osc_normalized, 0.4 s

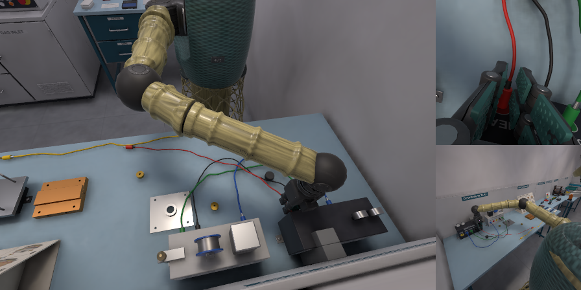R 831 167 71, -1 -1 -100, -9 100 -1, 14. Base. Camera 1011 -97 692, -56 8 -82, 10 99 3

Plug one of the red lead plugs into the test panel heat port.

[0.075, 0.007, -0.002, 0.005, -0.023, 0.008, 1.00, -0.002, 0.000, -0.001]
